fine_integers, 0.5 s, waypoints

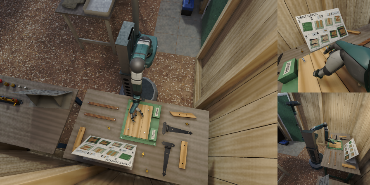R 135 -528 933, 59 -54 -61, -67 -74 0, 50, tips 15 3 124, 15 92 126, 6 43 74. Base. Camera 225 -802 2198, -10 37 -92, 97 25 -1
13528,-52784,93347,23852,-9200,11798,4995,1514,253,12444,1521,9175,12553,635,4319,7427,0,0,0

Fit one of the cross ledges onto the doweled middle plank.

13400,-53243,96998,23988,-9302,11754,4593,1510,707,12442,1522,8779,12553,637,4331,7388,-3,0,0
